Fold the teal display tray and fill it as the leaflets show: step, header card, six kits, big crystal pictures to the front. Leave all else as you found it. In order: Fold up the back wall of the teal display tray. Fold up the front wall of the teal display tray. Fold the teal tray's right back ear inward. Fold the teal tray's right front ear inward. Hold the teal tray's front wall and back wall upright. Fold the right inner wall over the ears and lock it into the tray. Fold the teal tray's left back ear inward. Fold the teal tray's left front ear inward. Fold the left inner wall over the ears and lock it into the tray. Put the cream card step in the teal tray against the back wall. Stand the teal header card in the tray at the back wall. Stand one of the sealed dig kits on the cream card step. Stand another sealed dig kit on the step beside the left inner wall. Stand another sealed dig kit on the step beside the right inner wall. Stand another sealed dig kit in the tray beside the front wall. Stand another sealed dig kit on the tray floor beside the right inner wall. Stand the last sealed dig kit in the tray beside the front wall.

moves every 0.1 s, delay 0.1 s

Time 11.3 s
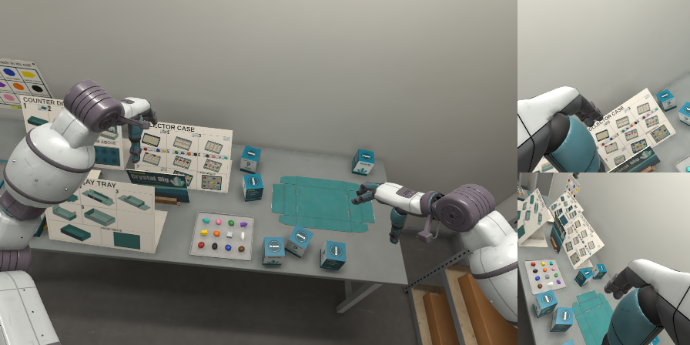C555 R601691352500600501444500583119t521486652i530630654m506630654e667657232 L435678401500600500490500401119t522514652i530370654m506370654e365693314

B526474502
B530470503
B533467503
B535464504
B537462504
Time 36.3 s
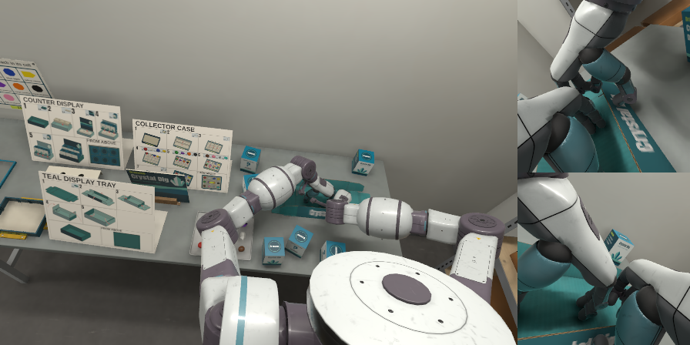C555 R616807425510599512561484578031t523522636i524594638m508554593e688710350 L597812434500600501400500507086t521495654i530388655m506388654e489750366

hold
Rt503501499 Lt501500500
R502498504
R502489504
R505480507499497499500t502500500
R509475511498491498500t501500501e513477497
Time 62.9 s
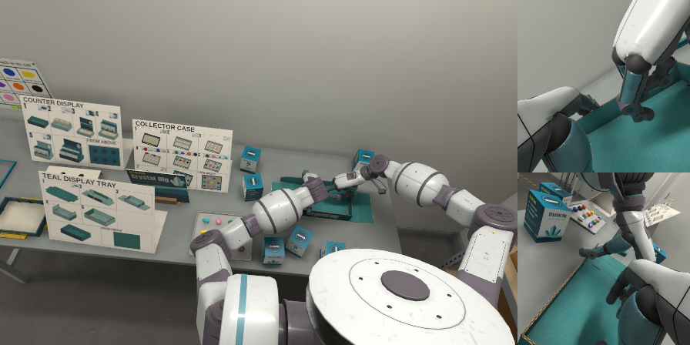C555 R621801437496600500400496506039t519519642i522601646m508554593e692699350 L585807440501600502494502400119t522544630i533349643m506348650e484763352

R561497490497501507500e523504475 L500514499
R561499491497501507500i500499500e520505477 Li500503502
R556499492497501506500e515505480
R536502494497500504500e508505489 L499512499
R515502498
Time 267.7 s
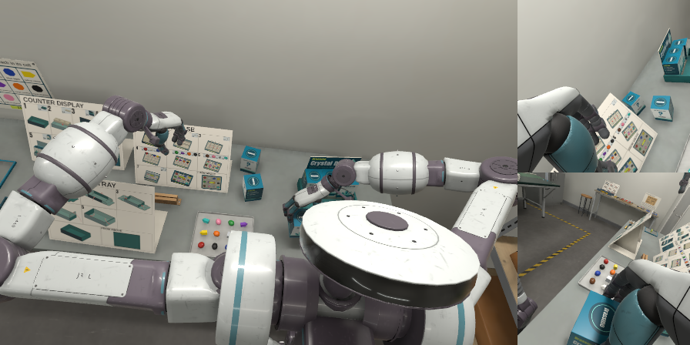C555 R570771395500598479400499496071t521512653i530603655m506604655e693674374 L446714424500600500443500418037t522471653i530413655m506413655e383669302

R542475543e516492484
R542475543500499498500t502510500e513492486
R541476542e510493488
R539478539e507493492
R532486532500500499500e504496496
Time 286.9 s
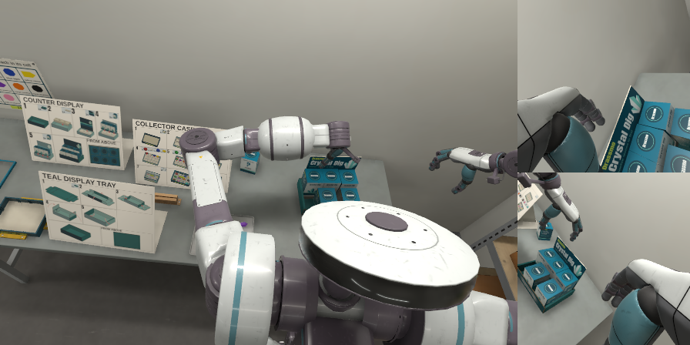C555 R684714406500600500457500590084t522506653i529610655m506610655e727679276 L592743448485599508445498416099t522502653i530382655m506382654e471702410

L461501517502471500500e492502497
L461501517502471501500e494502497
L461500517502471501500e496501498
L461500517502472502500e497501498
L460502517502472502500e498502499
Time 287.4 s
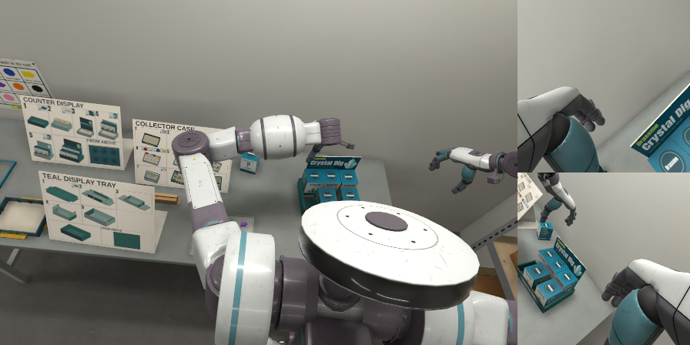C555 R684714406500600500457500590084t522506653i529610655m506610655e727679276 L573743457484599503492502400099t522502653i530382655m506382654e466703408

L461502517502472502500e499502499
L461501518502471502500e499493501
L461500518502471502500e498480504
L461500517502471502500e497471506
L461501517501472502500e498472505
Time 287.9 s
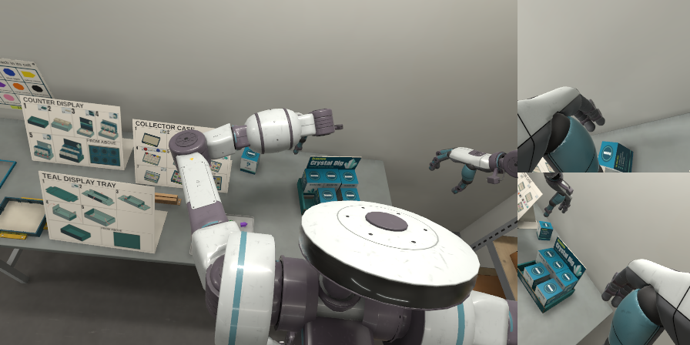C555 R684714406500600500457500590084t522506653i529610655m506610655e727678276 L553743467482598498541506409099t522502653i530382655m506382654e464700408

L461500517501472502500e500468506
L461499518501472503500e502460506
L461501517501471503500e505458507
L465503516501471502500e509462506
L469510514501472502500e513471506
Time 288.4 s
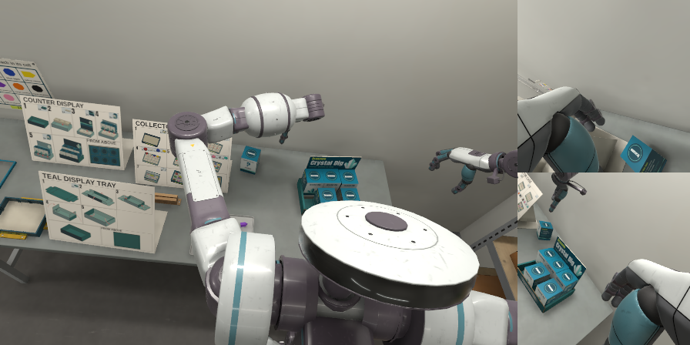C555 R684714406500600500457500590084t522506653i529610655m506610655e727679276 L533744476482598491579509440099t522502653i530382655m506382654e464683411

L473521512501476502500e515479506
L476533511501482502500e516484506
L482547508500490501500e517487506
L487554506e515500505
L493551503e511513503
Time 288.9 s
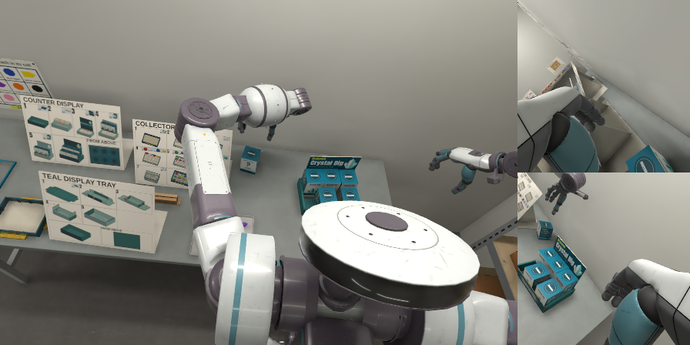C555 R684714406500600500457500590084t522506653i529610655m506610655e727679276 L521757482484598486596512473099t522502653i530382655m506382654e472672413

L497540501501500500500e507519502
L500522500
hold
hold
hold
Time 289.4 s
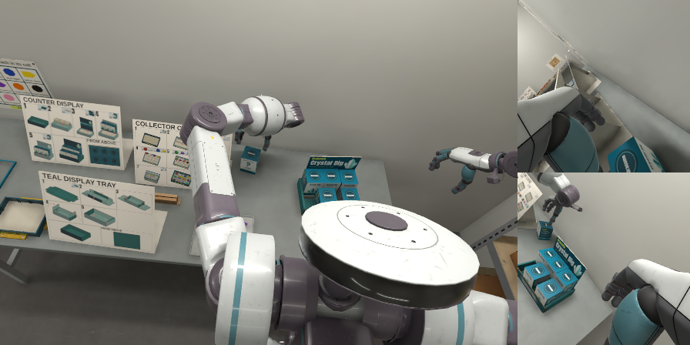C555 R684714406500600500457500590084t522506653i529610655m506610655e727679276 L519773483484598486596512474099t522502653i530382655m506382654e475678414

hold
hold
L500520500t500498500i500501500m500502500
L499539500t500495500i500505500m500505500
L499547499
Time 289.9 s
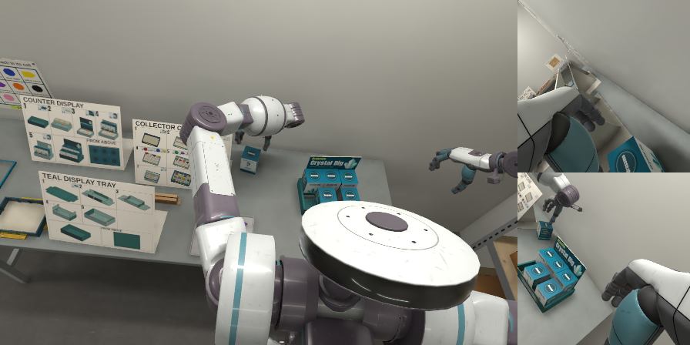C555 R684714406500600500457500590084t522506653i529610655m506610655e727678276 L519775483484598487596512474098t522501653i530382655m506383654e475679414

L499534501t500496500i500502500m500501500e508518501
L500523501t500499500i500501500m500501500e507510501
L500519499
L501512498500501500500
L500504500
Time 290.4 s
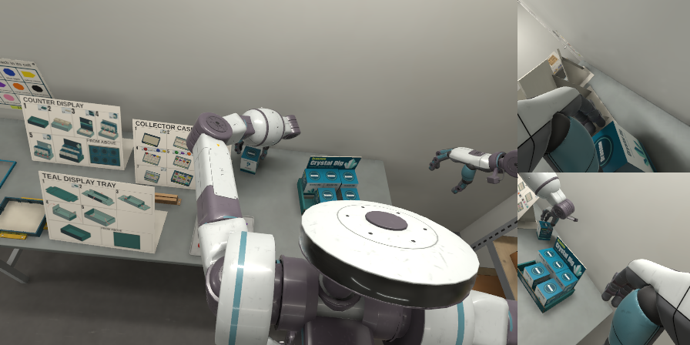C555 R684714406500600500457500590084t522506653i529610655m506610655e727679276 L518792483484598486596512474089t522497653i530387655m506387654e479689414

hold
hold
hold
hold
Lt500498500i500501500m500502500
Lt500495500i500505500m500505500
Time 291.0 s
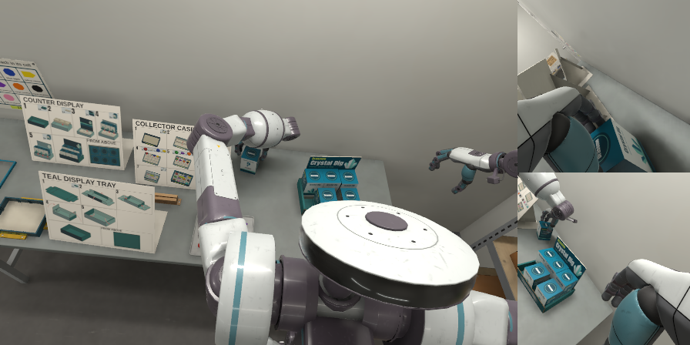C555 R684714406500600500457500590084t522506653i529610655m506610655e727679276 L518793483483598486596512473089t522497653i530387655m506387654e479690414

Lm500505500
Lt500495500i500505500m500505500
Lt499495500i500505500m500505500
Li500505500m500505500
Lt500501500i500505500m500505500
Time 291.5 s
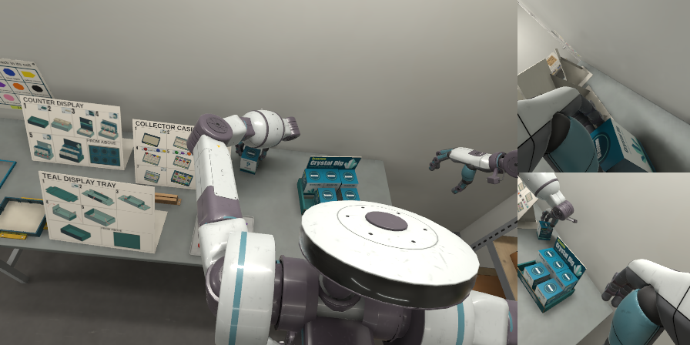C555 R684714406500600500457500590084t522506653i529610655m506610655e727679276 L518793483483598486596512473075t521490653i530395655m506394654e479690414

Lt500499500i500501500m500500501
Lt500494500i500502500m500501500
Lt500489500i500503500
Lt501487500i500505500m500503499
Lt501489500i500506500
Lt501489500i500507500m500505500
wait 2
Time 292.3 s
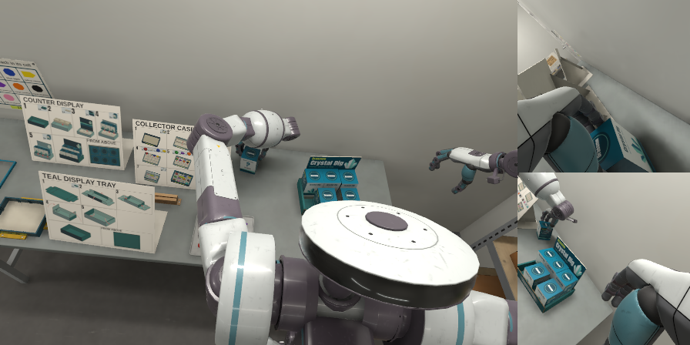C555 R684714406500600500457500590084t522506653i529610655m506610655e727679276 L518793483484598486596512473072t522488653i530396655m506396655e479690414

L500493500
L500485500
L500472500
L501462499e492477499
L500448500e490468499
L500438500e489463498
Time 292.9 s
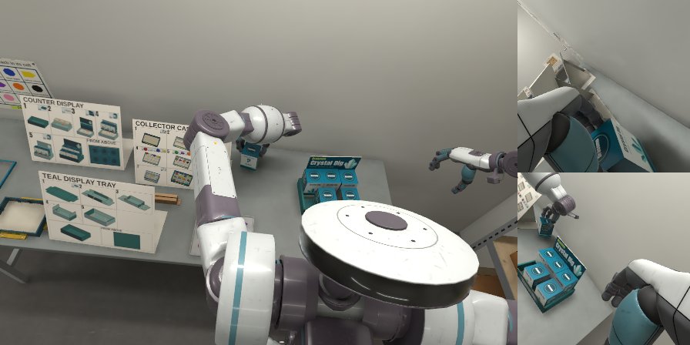C555 R684714406500600500457500590084t522506653i529610655m506610655e727679276 L518784483483598487595513473072t522488654i530397655m506396655e477684414

L500433499e489461497
L501431500e494451497
L500430501e498447496
L501431499e502442494
L504435495499504500500e500447491
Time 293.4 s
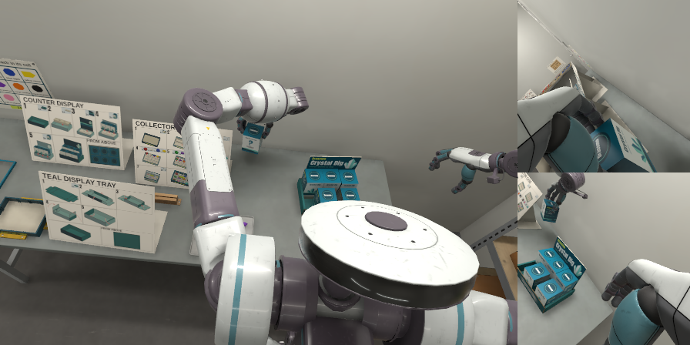C555 R684714406500600500457500590084t522506653i529610655m506610655e727679276 L518751483484598487596512473072t522488654i530397655m506396655e472662413

L510442491499509500500e496456489
L514460486499517500500t499489500m500504499e490469489
L516477483500524500500e485476488
L518490481500528500500e482482488
L520494480500529500500e482486488
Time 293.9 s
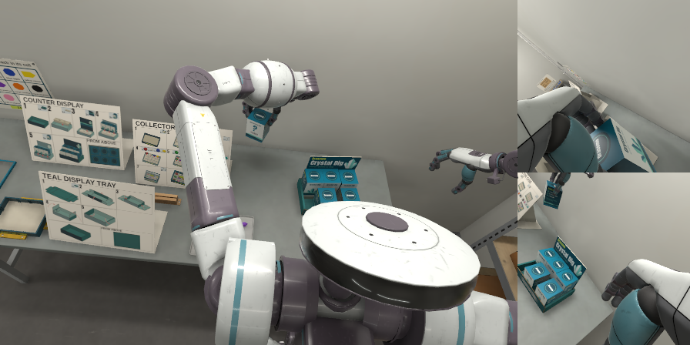C555 R685714406500600500457500590084t522506653i529610655m506610655e727679276 L523727478481598490587512453071t521489654i530397655m506396655e468642408

L521499478499528500500e483490490
L521500478500528500500
L521500478500528499500e478500490
L520499478500529499500
L519499478499529499500
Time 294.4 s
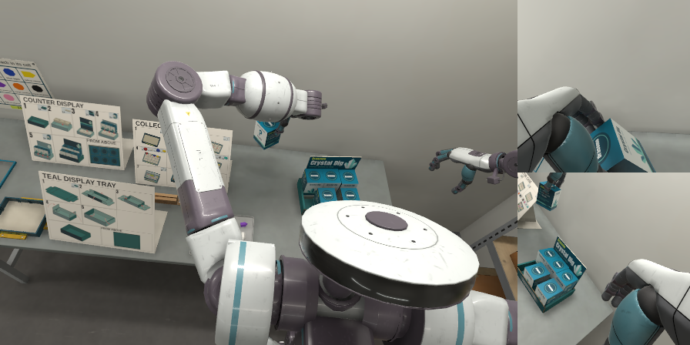C555 R685714406500600500457500590084t522506653i529610655m506610655e727679276 L533726467478598501554513417071t521489654i530397655m506396655e459637403

L519500479500528499500
L520500479500528499500e481498488
L521500479500528499500e481497488
L520499479499529500500e480499487
L520501478499529499500e479503488
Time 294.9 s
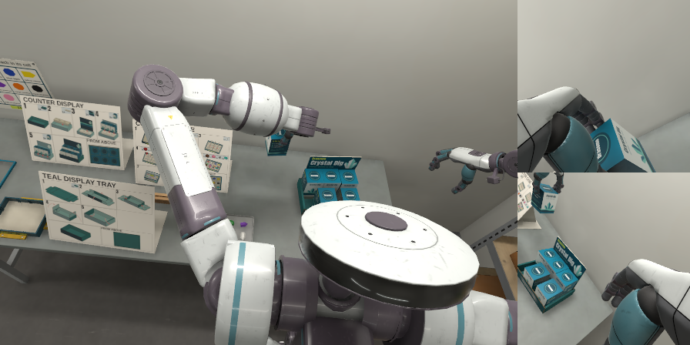C555 R684714406500600500457500590084t522506653i529610655m506610655e727679276 L543725456481598511507513401071t521489654i530397655m506396655e449636398

L519499479500528499500e479502487
L519501479499528499500e480503488
L519498480499528499500e481503488
L519499480499529499500e483503488
L519501480499529499500e485504490
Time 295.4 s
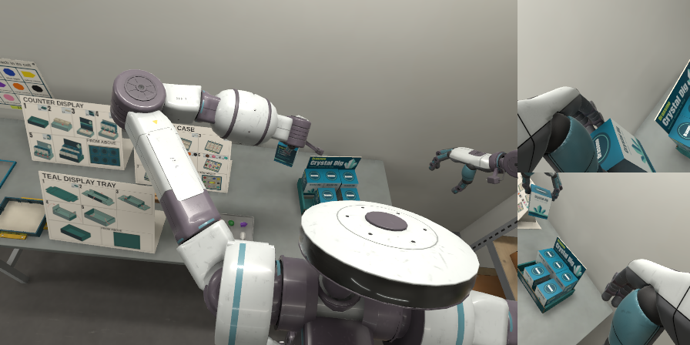C555 R684714406500600500457500590084t522506653i529610655m506610655e727679276 L552725445488598518459512410071t521489654i530397655m506396655e440637392

L519499480500529499500e488501490
L519500480499528499500e492500493
L520500480499528499500e495495494
L520501481499529499500e500490496
L519501481499529499500t501489499e506484497
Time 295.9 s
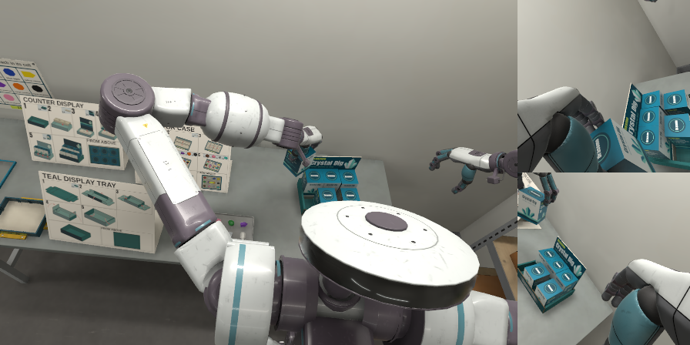C555 R684714406500600500457500590084t522506653i529610655m506610655e727678276 L562726434498598522420511441071t521489654i530397655m506396655e435637389

L518503482498529499500e509483500
L517505484499528499500e512487503
L516516486499524499500e510508511
L514527488499520499500e508521515
L509547492499512500500e508532520
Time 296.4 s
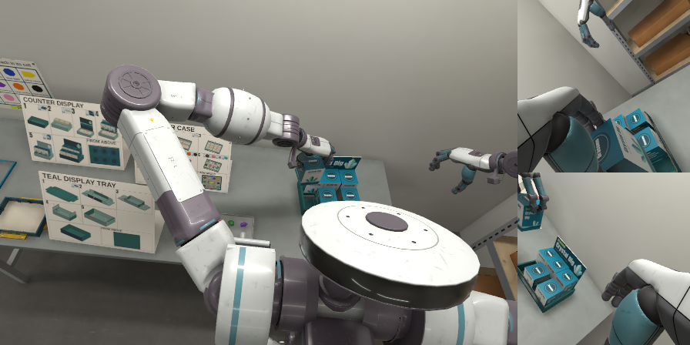C555 R685714406500600500457500590084t522506653i529610655m506610655e727679276 L571728424509598520402512485071t522488653i530397655m506396655e439632390

L505557497e508539520
L502554499e504541517
L501540500
L500521499500500499500
hold
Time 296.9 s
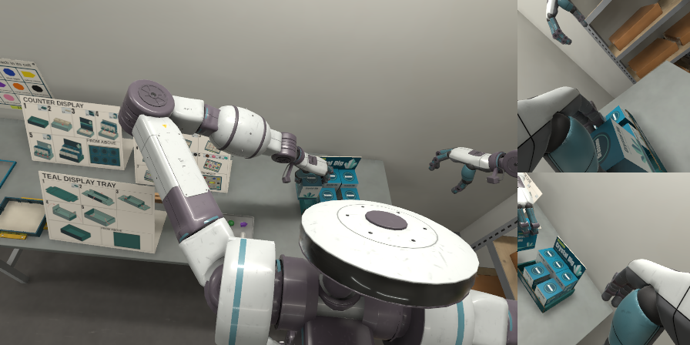C555 R684714406500600500457500590084t522506653i529610655m506610655e727679276 L574752422510598518401511496071t522488653i530397655m506396655e442650398

hold
hold
L500501500
hold
hold
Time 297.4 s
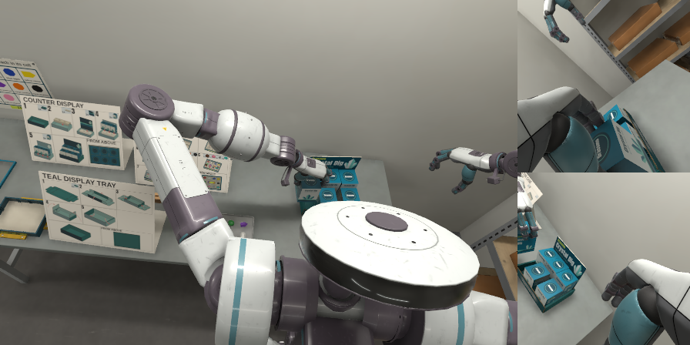C555 R684714406500600500457500590084t522506653i529610655m506610655e727679276 L574754421511598518401512496071t522488653i530397655m506396655e442652398

L499500501
hold
hold
hold
L503517499501500500500
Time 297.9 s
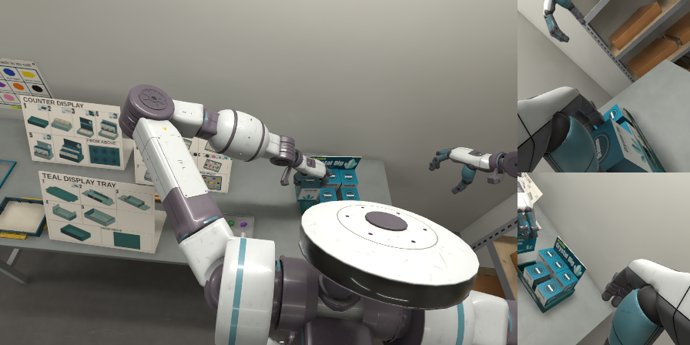C555 R684714406500600500457500590084t522506653i529610655m506610655e727679276 L574755422511598518401512496071t522488653i530397655m506396655e442652398

L505535498503500501500
L505547497504499501500
L506542500505499500500
L511533508505500500500
L518523516505500500500
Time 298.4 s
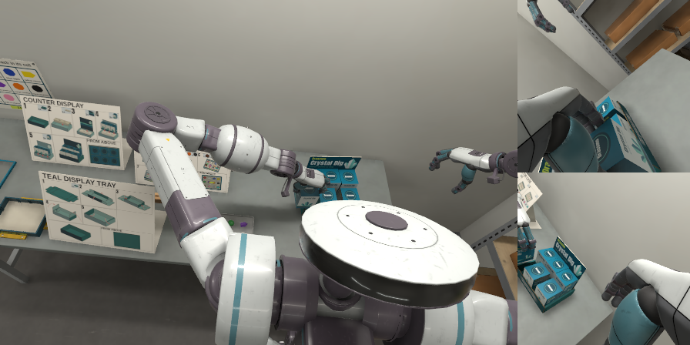C555 R684714406500600500457500590084t522506653i529610655m506610655e727679276 L576770421510597522401511496071t522488653i530397655m506396655e442671401

L526511516
L530506509
L531501506501500500500e525508513
L526501507502500500500e522507511
L515501504e513506506
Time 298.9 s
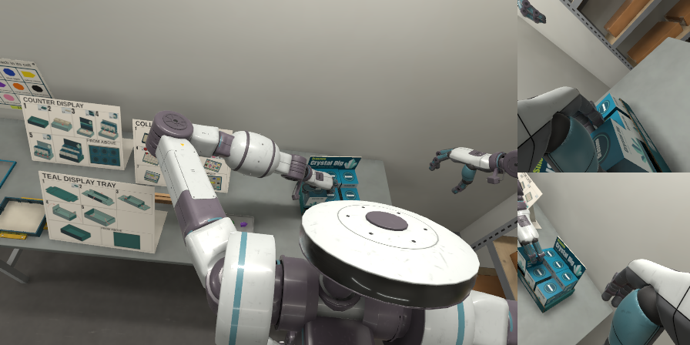C555 R685714406500600500457500590084t522506653i529610655m506610655e727679276 L588777427510596526401511496071t522489653i530397655m506396655e453681406

L505503501e503506501
L499504500501500499500e497506498
L497507500
L498510500499500499500
L499510501498500499500
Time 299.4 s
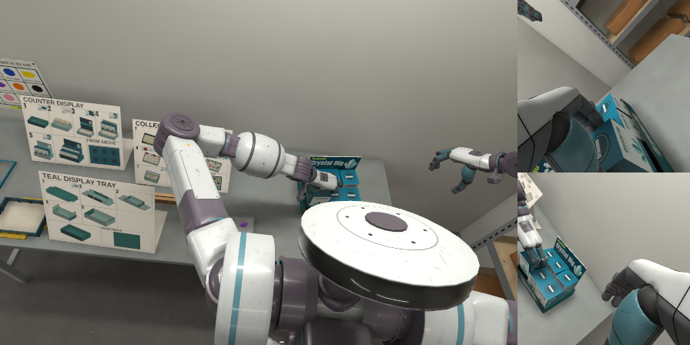C555 R684714406500600500457500590084t522506653i529610655m506610655e727678276 L591779427510596528401511496071t522489653i530397655m506396655e456683408

L500510501494500499500
L500509502491500499500
L500508502493500499500
L500510501
L499515499
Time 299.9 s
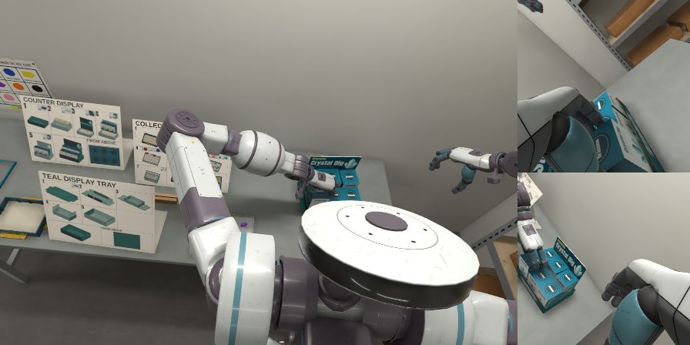C555 R684714406500600500457500590084t522506653i529610655m506610655e727678276 L591784428511598519401512495071t522489653i530397655m506396655e459680409

L499515501
L499510501
L499507500500500501500
L500506501
L500506501
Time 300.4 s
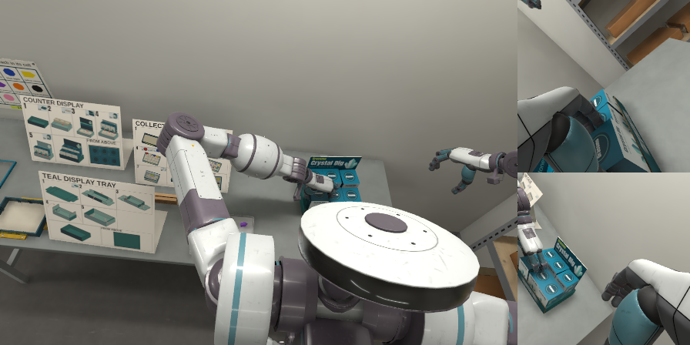C555 R684714406500600500457500590084t522506653i529610655m506610655e727678276 L591788427513598518401514495072t522489653i529396655m506396655e459684409

hold
Lt500494500i500503500m500502500
L500504501t499500500i499500500m500501500
L500503501t500501500i500499500m500499500
L500502501
L500499501t501500500i500498500m500498500
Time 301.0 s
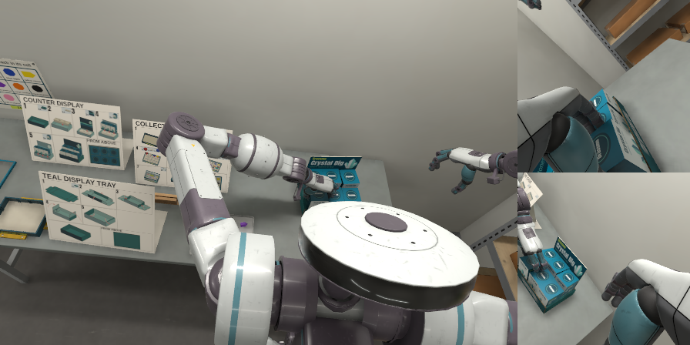C555 R684714406500600500457500590084t522506653i529610655m506610655e727679276 L591788427513598518401514496075t521491653i529396654m506395655e459684409

L500495501t500501500i500498500
L500486501t500504500i500494500m500495500
L500474500t500505500
L500473499t500503500
L500485499
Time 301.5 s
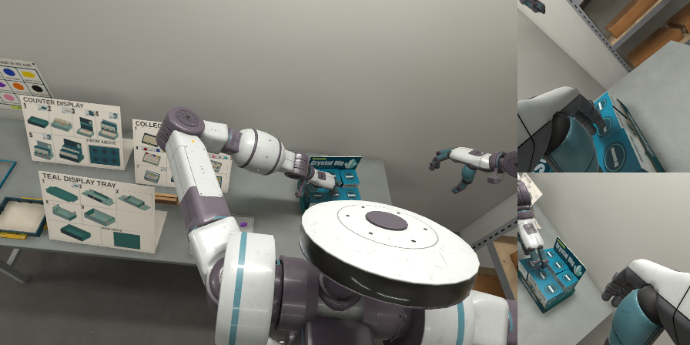C555 R684714406500600500457500590084t522506653i529610655m506610655e727679276 L591781428511598518401512495084t522495653i529390654m506390655e459679409

hold
Li501500500
hold
L500495500t500501500i500499500m500498500e502491501
L500472498t500504500i500495500m500495500
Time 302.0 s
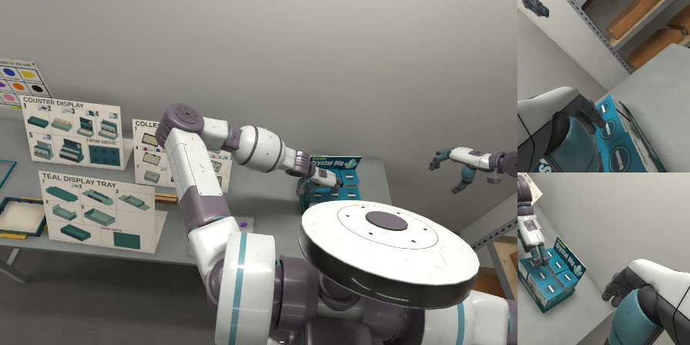C555 R684714406500600500457500590084t522506653i529610655m506610655e727679276 L591779428511598518401512495085t522495653i530390654m506390655e459676409

L501448494t500508500i500492500m500492500
L503437480t500510500i500490500m500490500
L504443464t500511500i500489500m500489500e490466491
L504449453t500510499i500490500m500489500e490474491
L504451453t500507499i500493499m500492500
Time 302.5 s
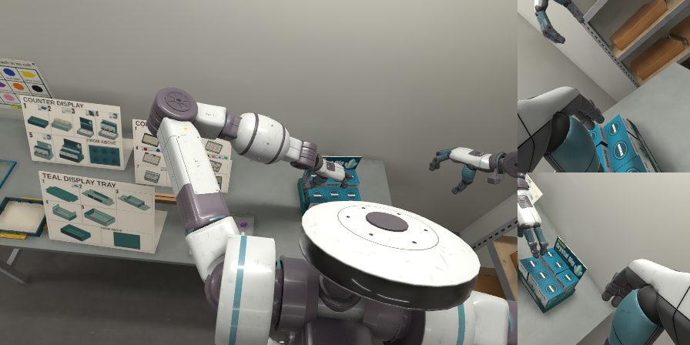C555 R684714406500600500457500590084t522506653i529610655m506610655e727678276 L592754418511598518401512495112t521509653i530375655m505376655e456660407

L504461460
L503471470
L502485484
L501494494
hold
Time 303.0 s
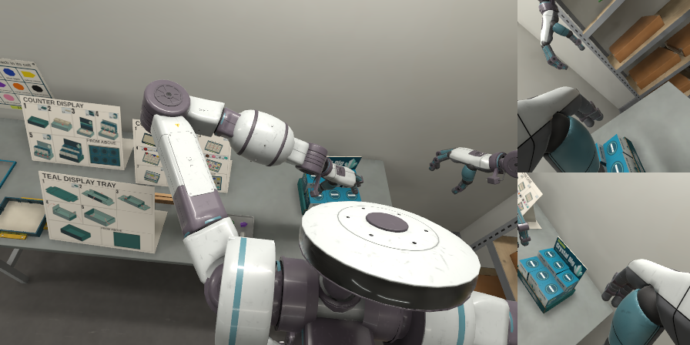C555 R684714406500600500457500590084t522506653i529610655m506610655e727678276 L592738403511598518401512495119t521513652i530370654m505370655e452652404

hold
hold
hold
hold
hold
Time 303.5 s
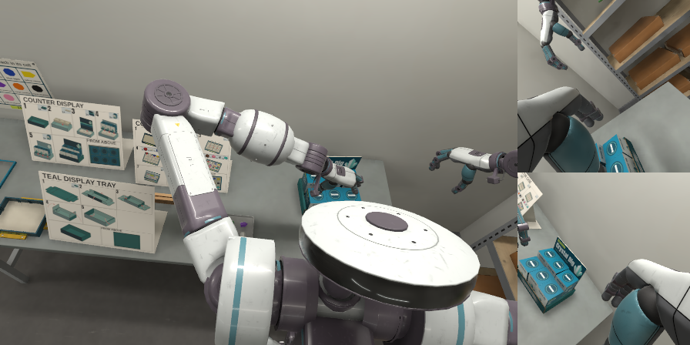C555 R684714406500600500457500590084t522506653i529610655m506610655e727678276 L592738403511598518401512495119t521513652i530370654m505370655e453652404

hold
hold
hold
hold
hold
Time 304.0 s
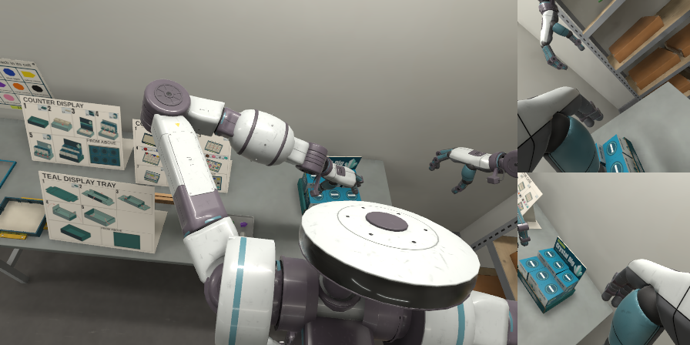C555 R684714406500600500457500590084t522506653i529610655m506610655e727678276 L592738403511598518401512495119t521513652i530370654m505370655e453652404

hold
hold
hold
hold
hold
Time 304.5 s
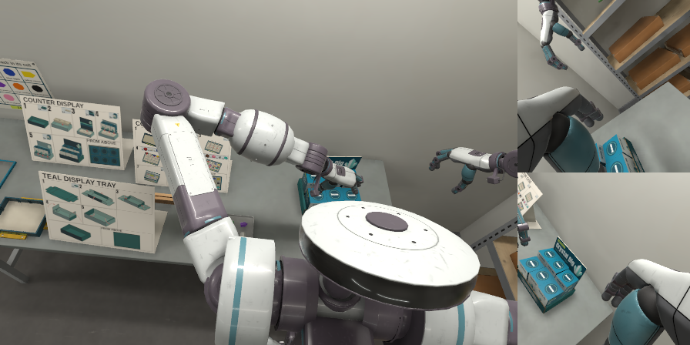C555 R684714406500600500457500590084t522506653i529610655m506610655e727678276 L592738403511598518401512495119t521513652i530370654m505370655e453652404

done
